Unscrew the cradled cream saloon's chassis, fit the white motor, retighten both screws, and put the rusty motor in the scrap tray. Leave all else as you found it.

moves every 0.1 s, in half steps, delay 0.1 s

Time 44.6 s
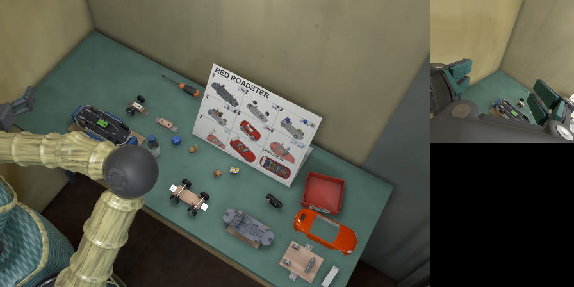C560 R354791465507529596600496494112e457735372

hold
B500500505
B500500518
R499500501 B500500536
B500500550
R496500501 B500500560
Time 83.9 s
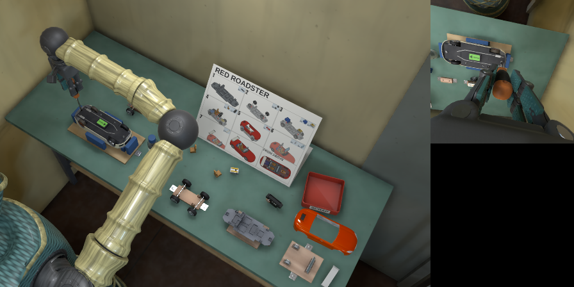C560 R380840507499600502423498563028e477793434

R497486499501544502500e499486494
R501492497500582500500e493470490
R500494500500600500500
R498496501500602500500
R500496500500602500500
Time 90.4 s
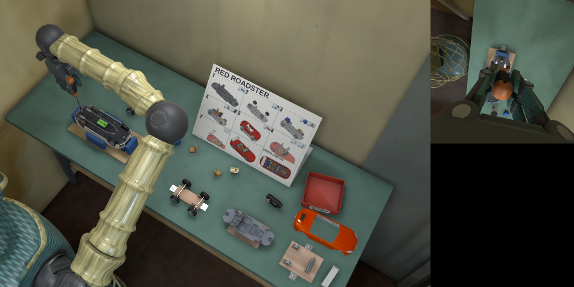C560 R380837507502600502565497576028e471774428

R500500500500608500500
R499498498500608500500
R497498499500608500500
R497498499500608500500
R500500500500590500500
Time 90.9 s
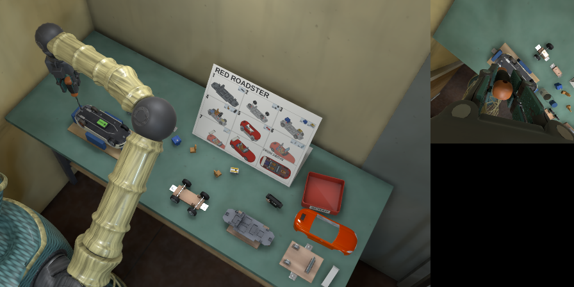C560 R380837507503600499599497483028e463762424

R500498500501550502500
hold
hold
hold
R500506500499500498500
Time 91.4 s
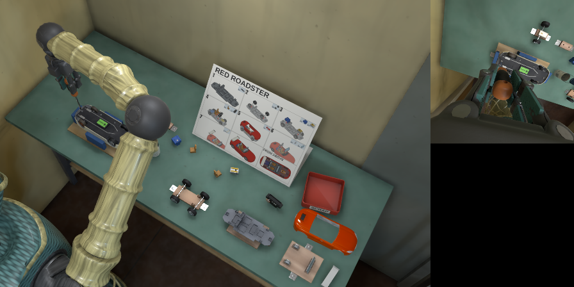C560 R380837507502600499588498453028e460757421

R500514500
R500518500
R500516500500496500500
R500510500500476500500
R500504500500450500500
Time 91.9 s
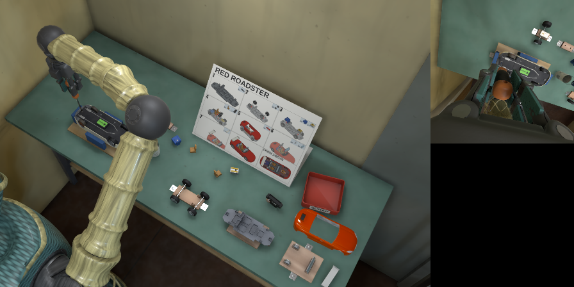C560 R380840507502600499590497456028e460758422

R500504500500424500500
R500504500500408500500
R500504500500402500500
R501504502500402500500
R501504502500400500500
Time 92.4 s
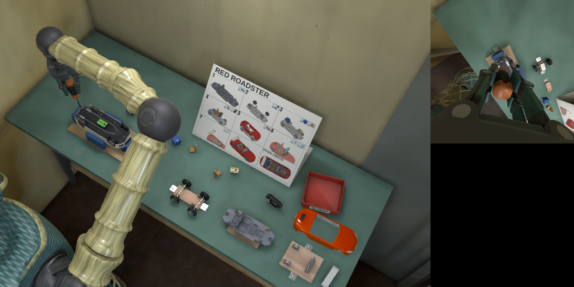C560 R380840507503600501595497531028e466767426

R501504502500400500500
R500504500500400500500
R500504500500402500500
R500504500500400500500
R501504502500400500500
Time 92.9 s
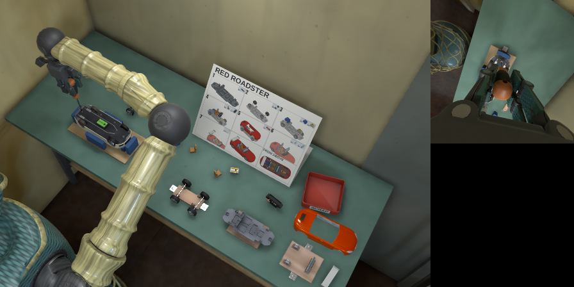C560 R380840507502600502531497595028e472778430

R500504500500400500500
R500504500500400500500
R500504500500400500500
R500504500500400500500
R500504500500400500500
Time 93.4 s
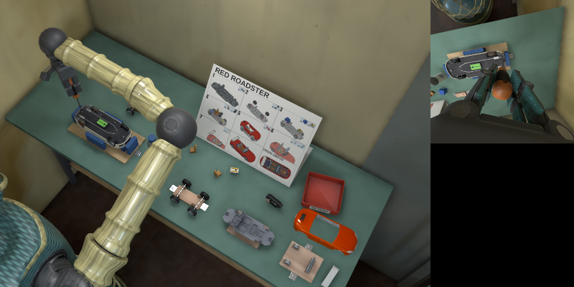C560 R380840507499600503441497581028e476789433

R500504500500408500500
R500504500500442500500
hold
hold
hold
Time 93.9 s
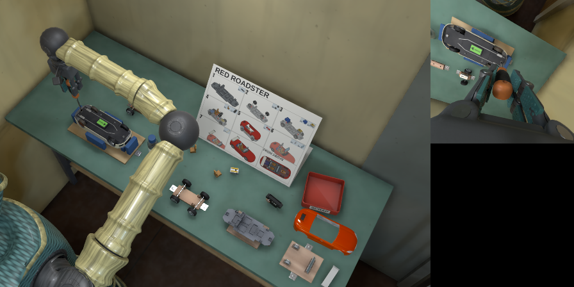C560 R380840507498600502408497540028e477795435

R500492500
R500482500498502501500e500500500
R505484496498514501500
R512490493500530500500
R520492487500558500500
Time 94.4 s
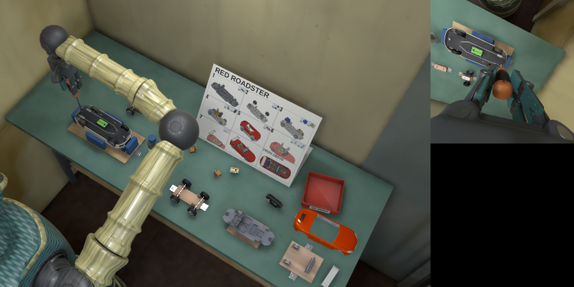C560 R381838507498600501412498547028e477794434

R529490481500582500500
R533490477500596500500
R535488476501602502500
R533488477500602500500e521462463
R536490478498604501500e516460462
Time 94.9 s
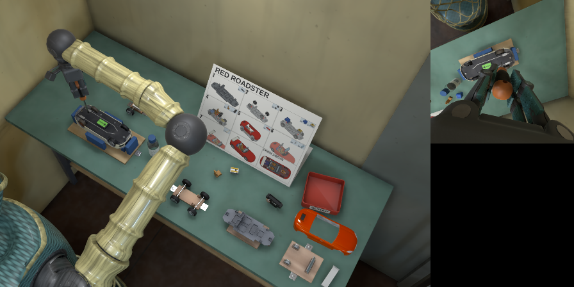C560 R389835501500600503475497597028e483785425

R535492476498604501500e515456459
R535490476500602500500e512456458
R533492477500602500500
R533494477498604501500
R535498476498604501500
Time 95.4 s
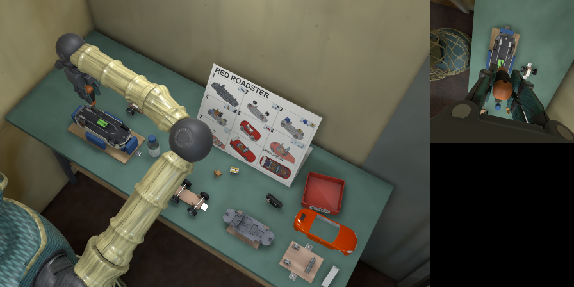C560 R399833495502600502567497574028e487773414

R535500476500604500500
R536502478500604500500
R535504476500604500500
R533506477500602500500e501464458
R533506477498604501500
